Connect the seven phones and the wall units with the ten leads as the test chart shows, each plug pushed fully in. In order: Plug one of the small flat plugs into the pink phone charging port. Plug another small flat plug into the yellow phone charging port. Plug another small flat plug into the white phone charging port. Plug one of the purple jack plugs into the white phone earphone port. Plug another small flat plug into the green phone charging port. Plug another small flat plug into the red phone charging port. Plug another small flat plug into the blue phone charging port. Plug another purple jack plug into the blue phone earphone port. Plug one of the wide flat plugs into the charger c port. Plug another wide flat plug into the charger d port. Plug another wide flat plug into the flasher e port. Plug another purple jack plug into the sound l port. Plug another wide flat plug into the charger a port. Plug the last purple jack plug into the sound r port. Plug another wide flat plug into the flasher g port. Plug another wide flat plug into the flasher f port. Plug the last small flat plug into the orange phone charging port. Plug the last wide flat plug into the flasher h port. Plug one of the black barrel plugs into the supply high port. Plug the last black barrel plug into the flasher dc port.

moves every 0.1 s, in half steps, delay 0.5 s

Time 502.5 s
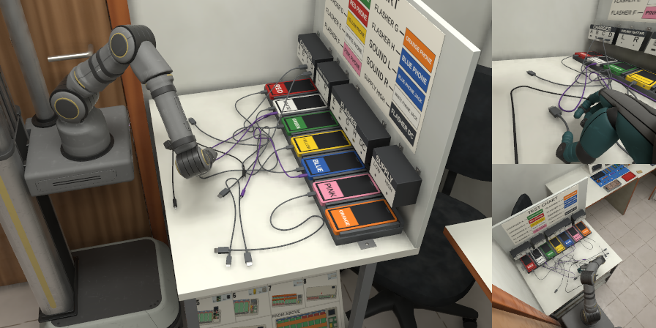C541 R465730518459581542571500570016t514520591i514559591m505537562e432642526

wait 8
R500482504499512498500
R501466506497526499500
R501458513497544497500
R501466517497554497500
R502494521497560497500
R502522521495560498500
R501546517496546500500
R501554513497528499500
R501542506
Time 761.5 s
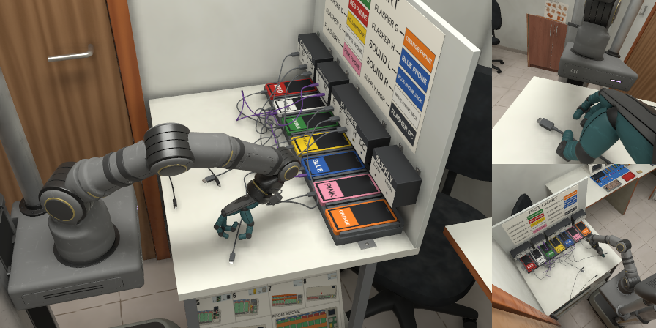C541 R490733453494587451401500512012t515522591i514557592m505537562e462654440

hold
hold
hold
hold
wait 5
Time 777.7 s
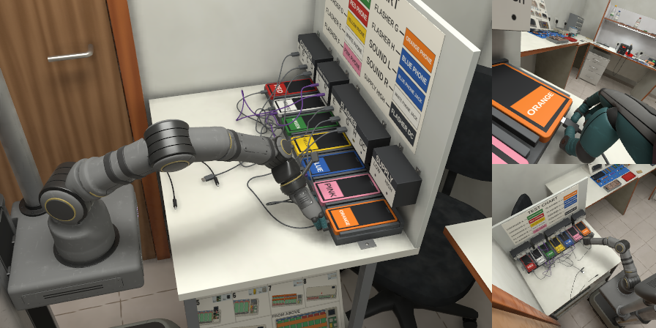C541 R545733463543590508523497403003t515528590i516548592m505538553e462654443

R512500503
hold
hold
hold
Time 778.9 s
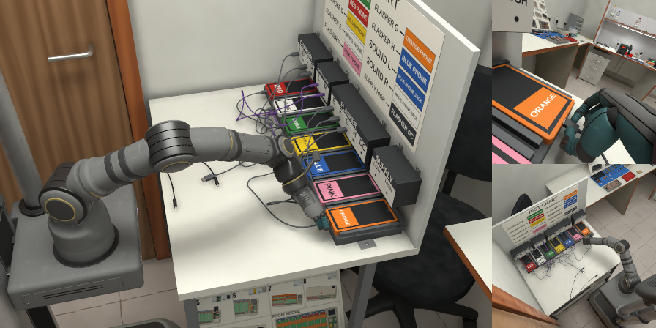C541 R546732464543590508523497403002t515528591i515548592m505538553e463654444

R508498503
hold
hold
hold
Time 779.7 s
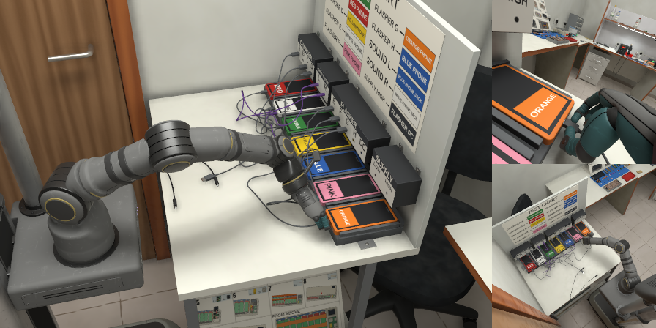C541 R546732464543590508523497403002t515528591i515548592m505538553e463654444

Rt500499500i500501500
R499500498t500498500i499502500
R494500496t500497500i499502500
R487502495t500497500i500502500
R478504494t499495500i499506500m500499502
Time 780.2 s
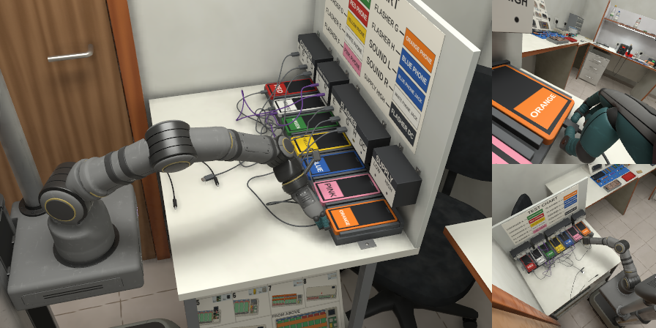C541 R546732464543590508523497403002t515528591i516548592m505538553e463654444

R473504494t500497500m500499506
Rt500499500i500503499m500498506
R489500496t500501500m500499506
Rm500500504
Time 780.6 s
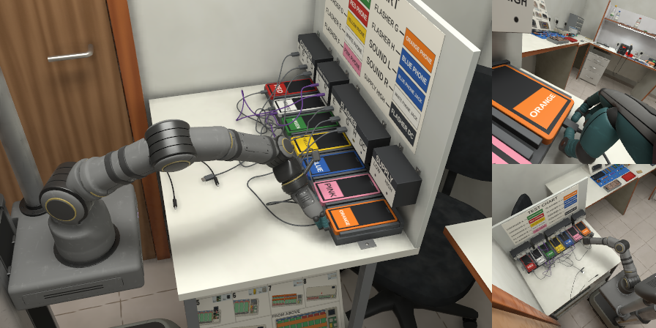C541 R545732464543590508523497403006t515525590i515550592m505538553e463654443

Rt500501500
Rm500501502
hold
R500500500
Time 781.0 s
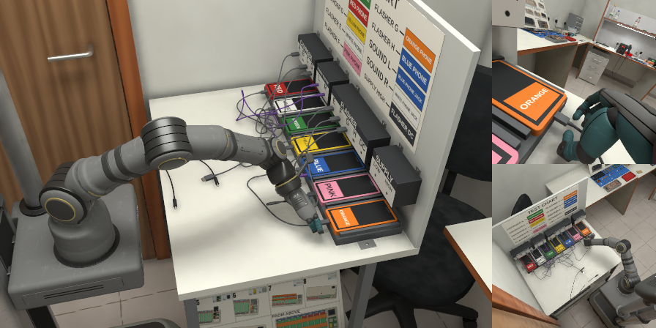C541 R542733463543590508523497403011t514522590i515555592m505536558e461652442

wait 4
R499488498
R495474498
R483462496
R471452493
R463438490
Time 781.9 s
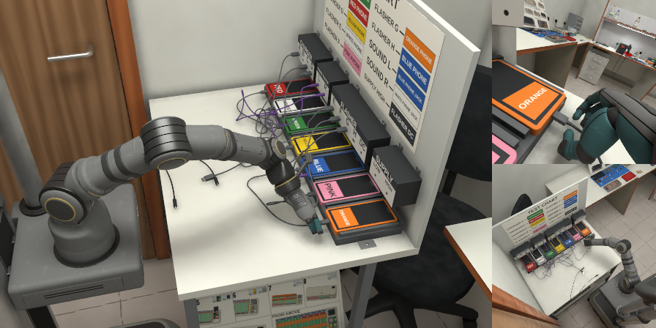C541 R541733463543590508523497403010t514524590i515555591m505537562e461651442

R458424490
R458416490
R457414490
R456414488
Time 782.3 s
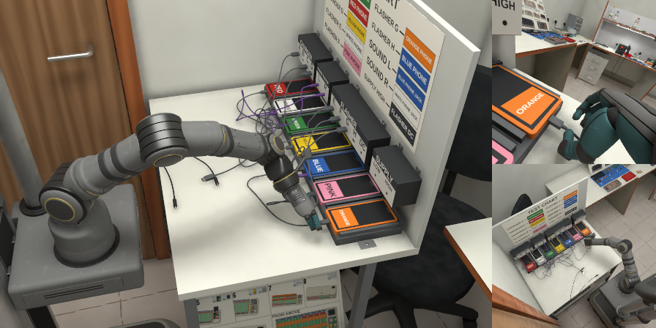C541 R540729463543590508523497403010t514524590i515555591m505537562e459649442

R458418490
R471442493
hold
hold
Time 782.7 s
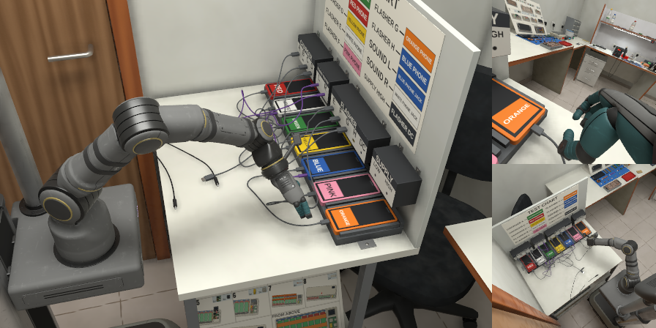C541 R533716461544590508523497403010t514524590i515555591m505537562e451639440

hold
hold
B500503500
B500514500
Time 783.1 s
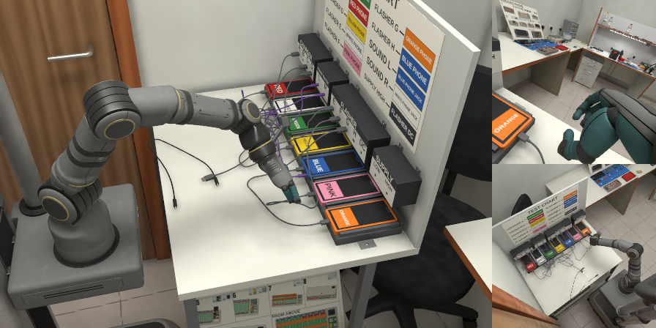C541 R526703460544590508523497403010t514524590i515555591m505537562e439631440

B500530500
B500544500
B500551500
B500550500
B500542500
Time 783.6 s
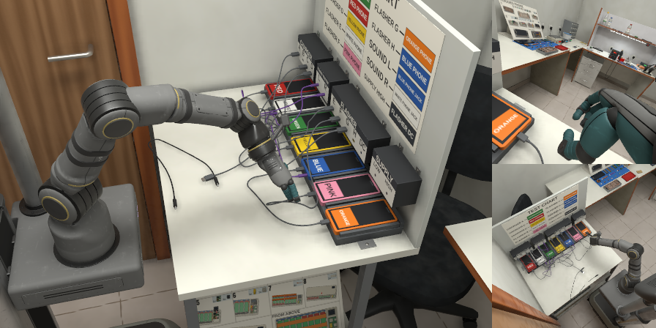C541 R526703460543590508523497403010t514524590i515555591m505537562e439630441

B500529500
B500513500
hold
hold
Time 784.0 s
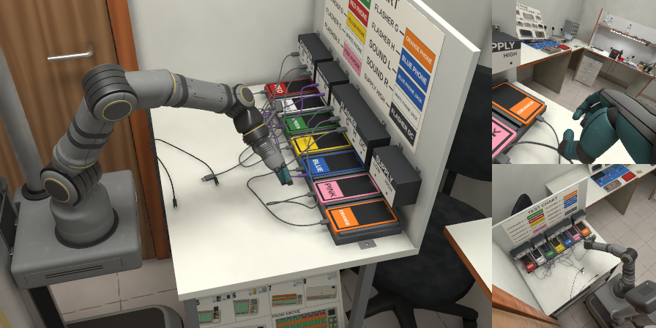C541 R522703479543590508523497403010t514524590i515555591m505537562e434630462

hold
hold
hold
hold
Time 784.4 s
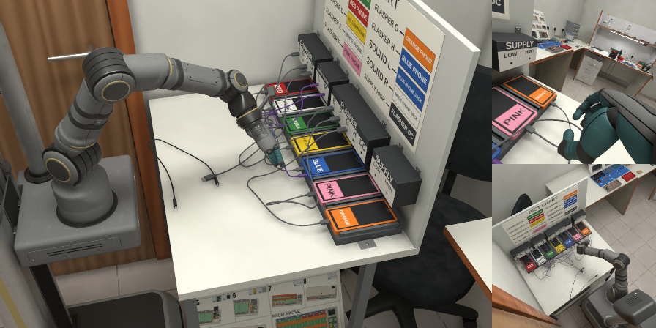C541 R519703489543590508523497403010t514524590i515555591m505537562e432630469

R492504506500512500500t500499500i500501500
R480508513501526497500
R466512523501542497500
R455512532501554497500
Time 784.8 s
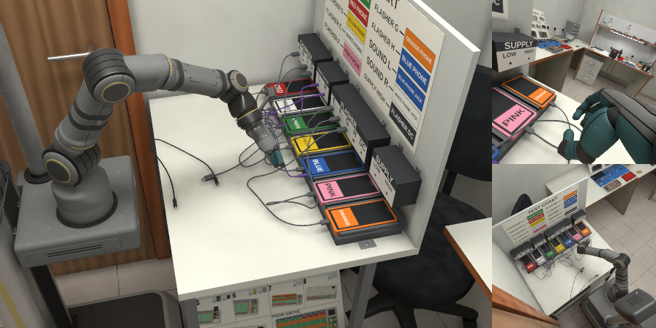C541 R519703489543590508523497403010t514524590i515555591m505537562e432630469

R447512538501560497500
R440512543501562497500
R436512545498562496500
R432512544498564496500
R431512547498564496500
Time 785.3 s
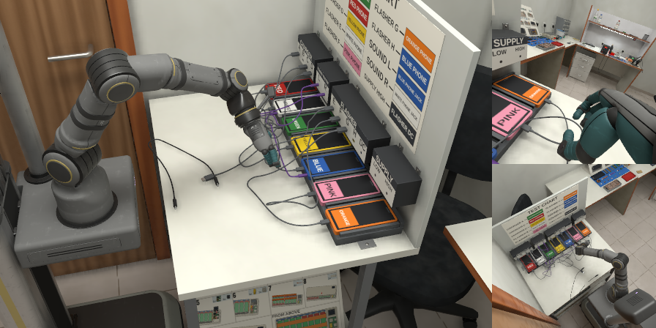C541 R517704491545589503510498401011t514523590i515556591m505537563e434631471

R431514547499564498500
R433516546499562498500
R435520545499562498500
R436526545498562496500
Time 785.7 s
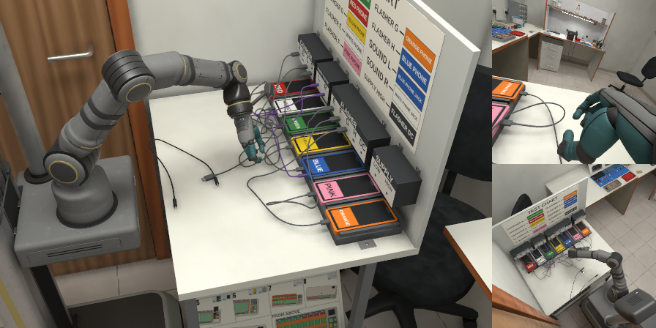C541 R505706498544588484470498405011t514523590i515556591m505537563e442637479

R439532541498564496500
R445538539499564498500
R451546534497560499500
R454566531498550501500
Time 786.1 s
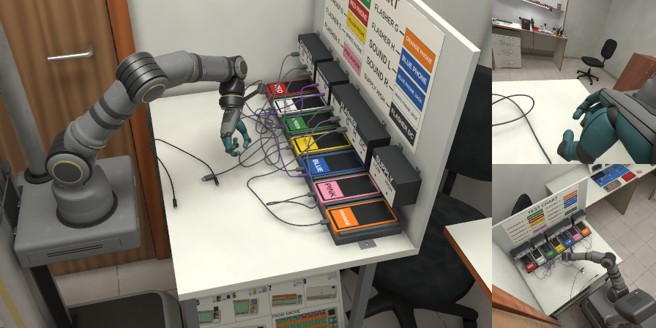C541 R494708505538587470440499420011t514523590i515556591m505537563e445641484

R459582526500536500500
R469586520500522500500
R482576510
R493550503
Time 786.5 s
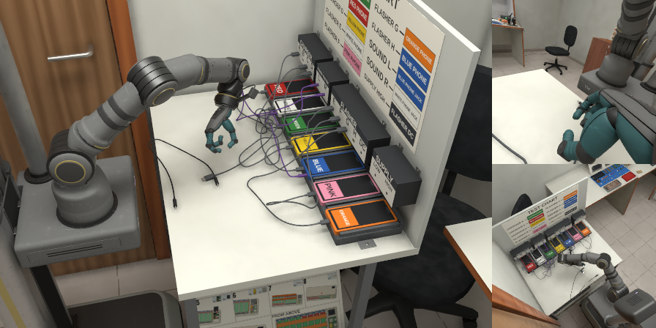C541 R483713512527586457415500448011t514523590i515556591m505537563e449646490

hold
hold
hold
hold
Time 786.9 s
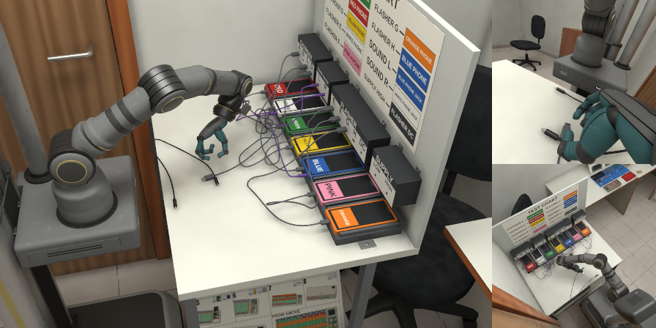C541 R475728517515585450404500471011t514523590i515556591m505537563e454655494

hold
hold
R499468498t500497500i499503500
R498438496503496501500
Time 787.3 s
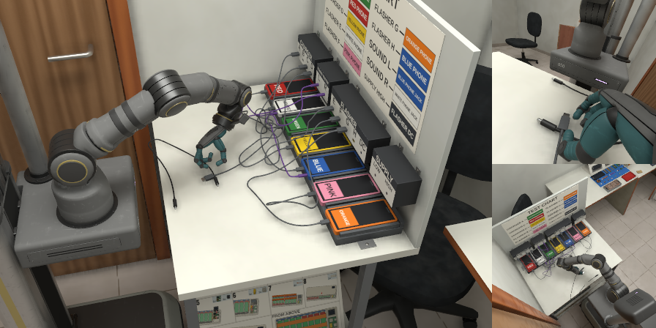C541 R475733518514586450404500472011t514523590i515556591m505537563e455657494

R497428493513482505500
R495438489524464511500e476448460
R497452488532452514500e476452454
R498460490535448520500
R500466489534446523500
R500470489533446525500
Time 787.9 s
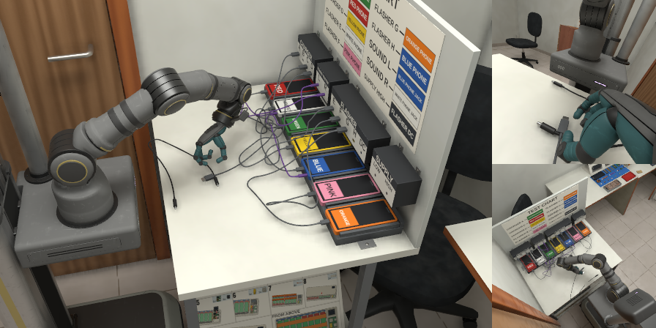C541 R475728518515586451404500471014t514521590i514558591m505537563e454654493

R500474489530446529500
R500478489529446531500
R502482490525446533500
R503486492523446534500
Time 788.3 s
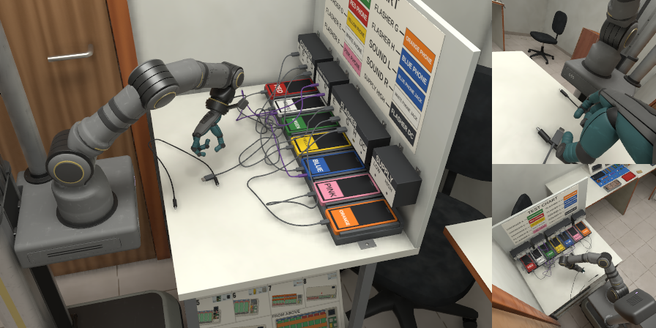C541 R474719517518594470414500449015t514520590i514559591m505537563e449645486

R503490492518446536500
R504494494517446539500
R504498494513448540500
R504502494511448541500
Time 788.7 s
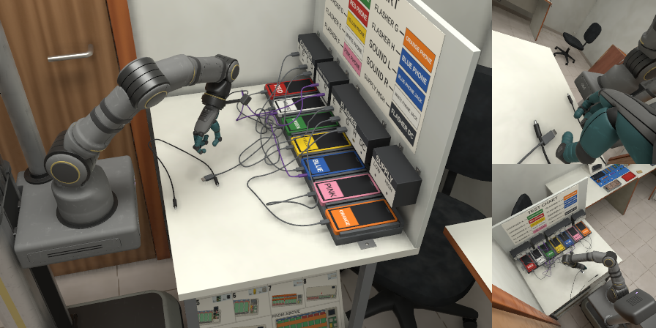C541 R474715516508599493436500424016t514520590i514559591m505537563e446641479

R503508497507446541500
R504510498504446540500e519522520
R502514499500446541500e511516536
R502518499498446540500e506510545
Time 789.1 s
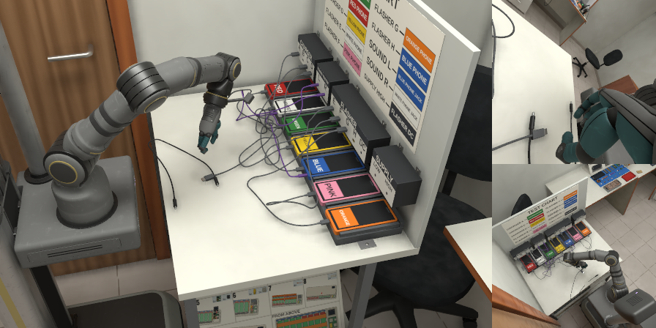C541 R473713515486599505464499407016t514520590i514559591m505537563e447642476

R502522499493446540500e503512553
R503526501491446539500e502514556
R501538502489450535500e502520560
R498552501489456531500e501522558
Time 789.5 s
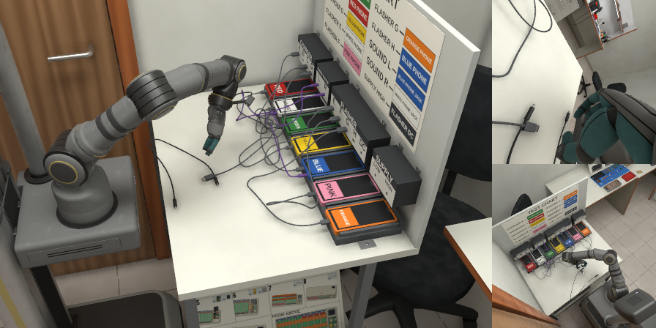C541 R473714514458591500500500400016t514520590i514559591m505537563e451647478

R499564498491472519500e503526549
R499566498495486509500e508528534
R501548497
hold
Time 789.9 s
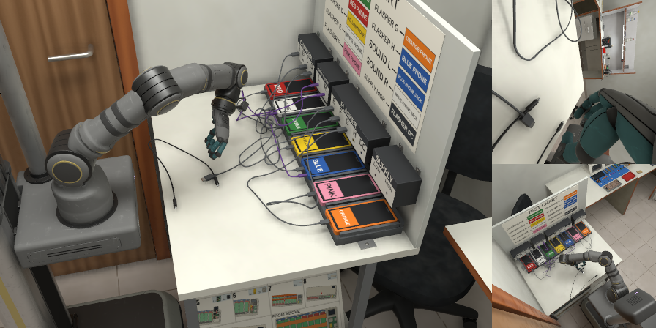C541 R473717514441578480532500405016t514520590i514559591m505537563e452649487

hold
hold
R500500500
hold
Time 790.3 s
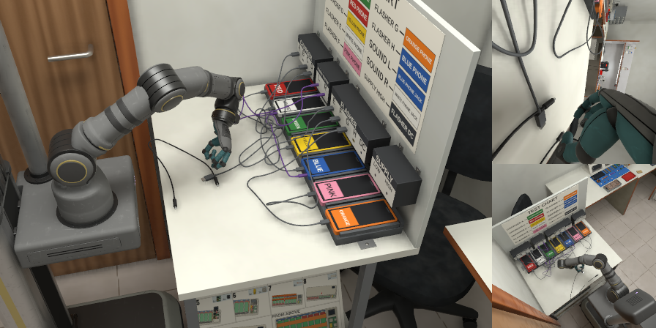C541 R472726514436569466546500411016t514520590i514559591m505537563e453653494

hold
R498502496
R490510491
R479522487
R480530489
R485534491
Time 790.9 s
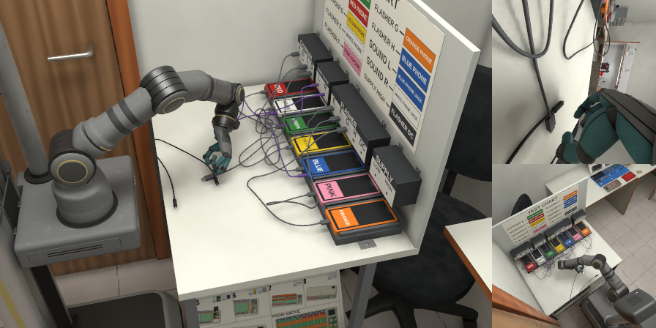C541 R473730514437570466547500412016t514520590i514559591m505537563e453654494

R493528494
R497522497
R499516498
R502512499
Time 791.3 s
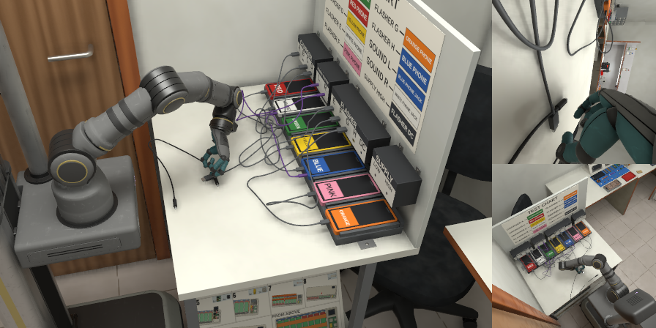C541 R470733512437570466547500412016t514520590i514559591m505537563e454654494

hold
R504502500
R505500502
R508500503
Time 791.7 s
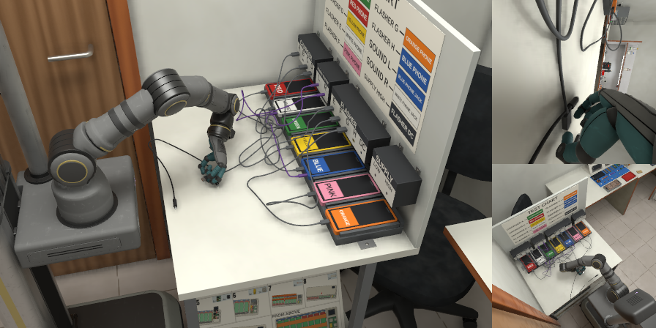C541 R469737512437570466547500412016t514520590i514559591m505537563e454656494

R508500503
R507500501
R507500501
R505500502
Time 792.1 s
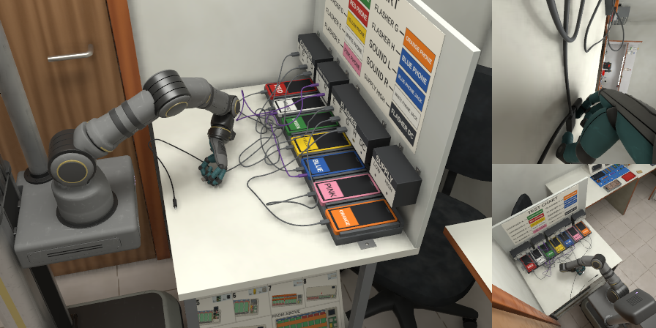C541 R469738512437570466547500412016t514520590i514559591m505537563e455657494

R505502502
hold
R502502499
hold
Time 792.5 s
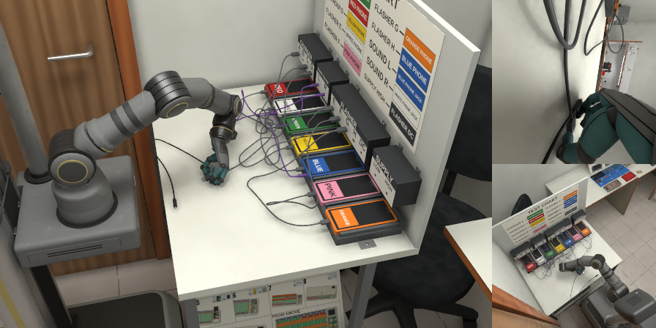C541 R471738512437570466547500412016t514520590i514559591m505537563e455658495

hold
Rt501502500i500498500
Rt501505500i500495500
hold
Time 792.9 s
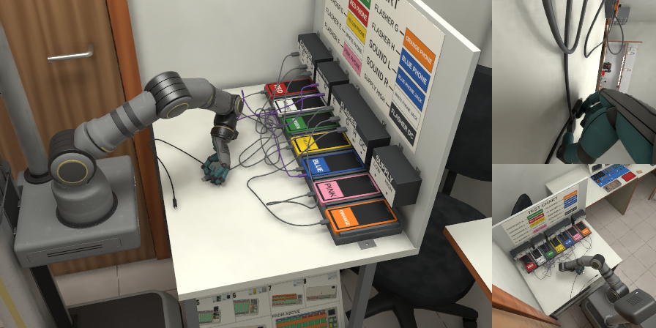C541 R471738513437570466547500412016t513520590i514559591m505537563e455658495

R500502500501500502500i500495500
Ri501495500
Ri501495500
Rt501502500i501495500
Rt501503500i501495500
Ri500497500
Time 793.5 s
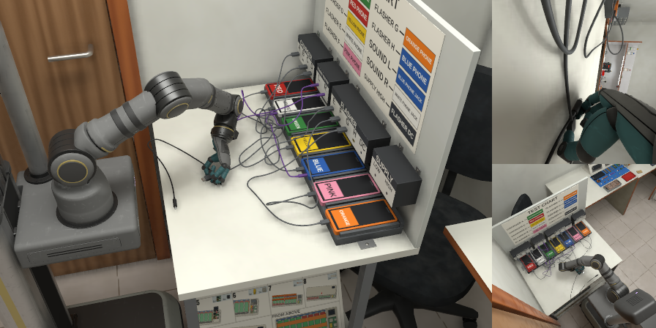C541 R471738513437570466547499412011t514523590i514556591m505537563e455658495

Rt501503498i501495497m500500499
Rt501510495i502490494m500500497
Rt502515492i503485491
Rt502514493m500500497
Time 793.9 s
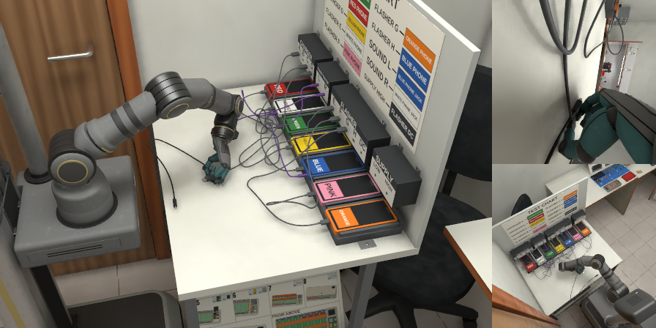C541 R471738513436569466547500412007t514525590i515553592m505537563e455658495

Rt502515492i503484491m500500497
hold
R500500500m500500497
R500492500
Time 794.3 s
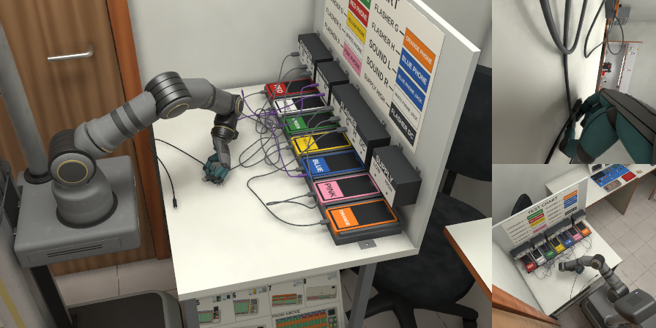C541 R471738513436569466547500412005t514527590i515551591m505537561e455659495

R499482498
R499472498t502514493i503485491m500500498
R499462498t501509496i502489494m500500498
R500458500t500506497i501492496m500500498
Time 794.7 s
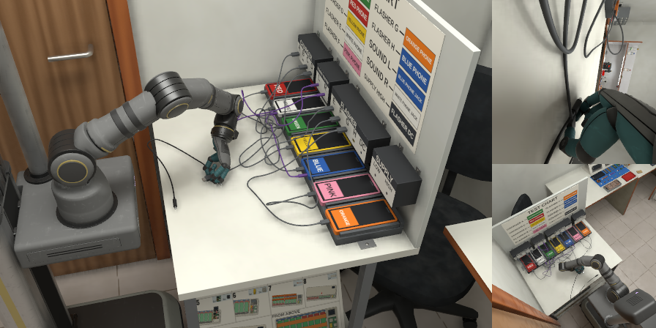C541 R471738513436569466547500412005t515527590i515551591m506537558e455658495

R501466497m500501498
hold
hold
R500498500
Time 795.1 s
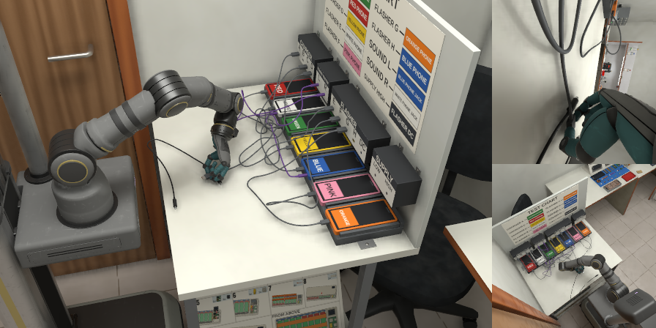C541 R471735513436569466547500412005t515527590i515551592m506537555e454656494

hold
hold
hold
R508492499500490500500
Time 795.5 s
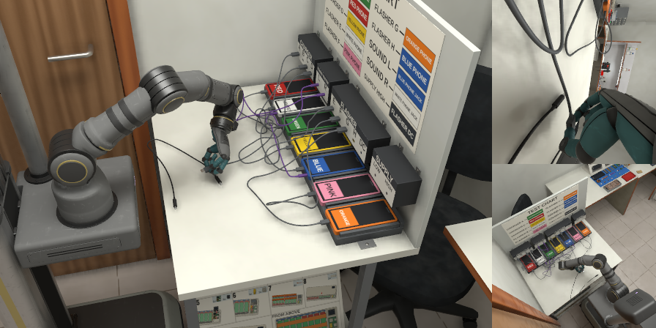C541 R471730513436569466547500412005t515526590i515551592m506538553e453654494

R515482500500480500500e487484510
R524472501500466500500e477474517
R529468503500458500500
R536466502499452498500
R538466501499452498500
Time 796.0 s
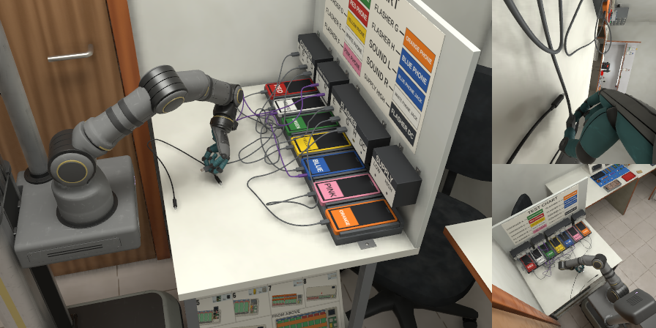C541 R471730513436569466547500412005t515526590i515551592m506538552e453654494

R538466501499450498500
R539468499498450501500
R539470499500450500500
R540474498500450500500
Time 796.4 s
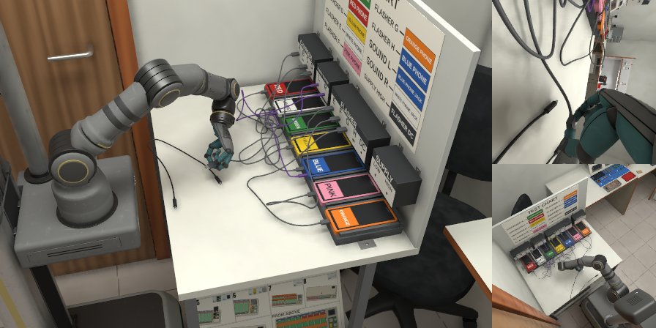C541 R475726513443569456561500421005t514526590i515551592m506538552e450650496

R541476500499450498500
R543476499499450498500
R545478498499452498500
R544478496500452500500
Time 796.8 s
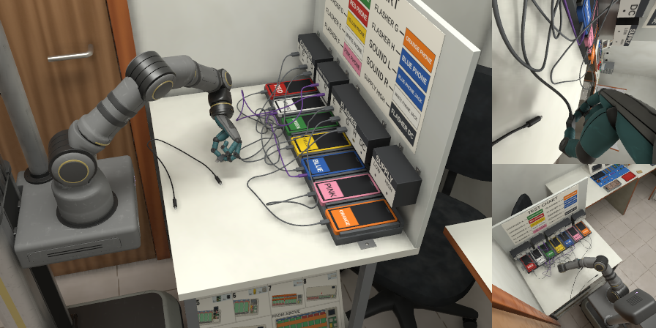C541 R483720512461569439584499445006t514526590i515551592m506538552e446644494

R544480496500452500500
R544482496500450500500t501507497i502492495
R546484495499450498500t501506498i502492496
R548486495499450498500t501507497i502492495
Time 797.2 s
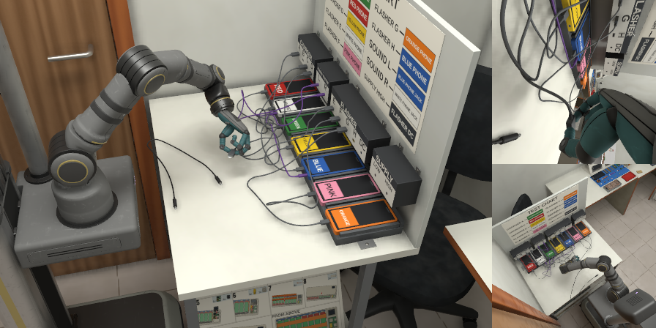C541 R490716512478569431595499469006t514526590i515551592m506538552e443640492

R548486495499450498500t500506498i501492496
R548488495502450499500t501507497
R547488493502450499500
R547490493502450499500t501509496i502490494
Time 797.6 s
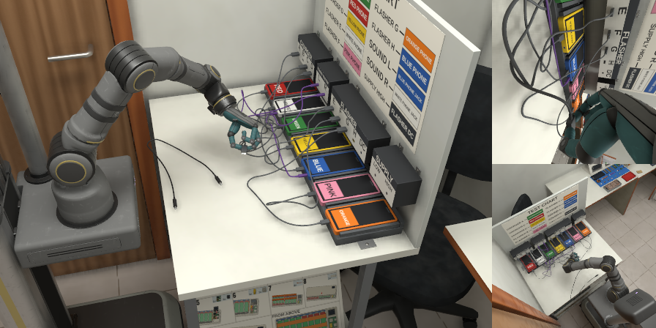C541 R499712512502569427600499501005t514526590i515551592m506538552e437634487

R547490493500450500500t501511495i502489493
R548492495500450500500t501513494i502487492
R550492494502452499500t501514493i503486491
R550494494502452499500t501516492i502485490
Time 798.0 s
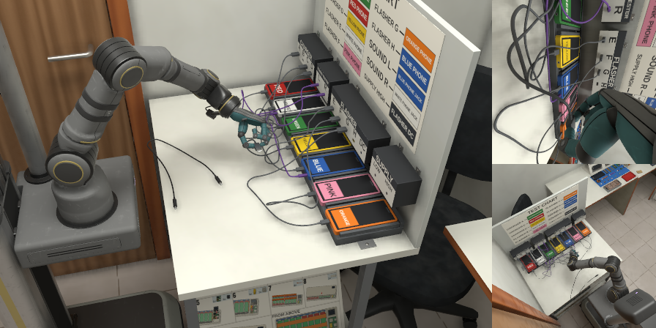C541 R507710511521568430596498528006t514526590i515551592m506538552e434632483

R550494494502450499500
R550494494501450497500t503517492i502484490
R549496492500450500500e520512456
R547498493500450500500
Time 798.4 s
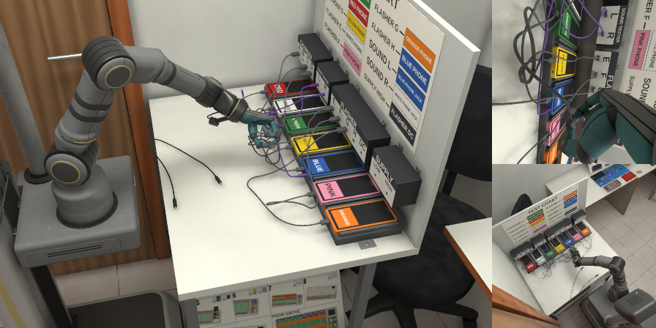C541 R517709511543568441581498558005t515527590i518550592m506538552e430629478

R550498494500450500500
R550498494502450499500
R550498494502450499500
R550496494504452498500
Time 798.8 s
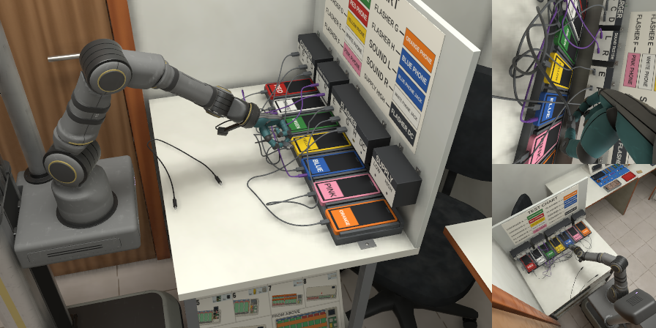C541 R525708510557568455564497577005t513527590i515550592m506538552e430629475

R550496494504452498500
R550498494502450499500
R548498495502450499500
R549500497502452499500
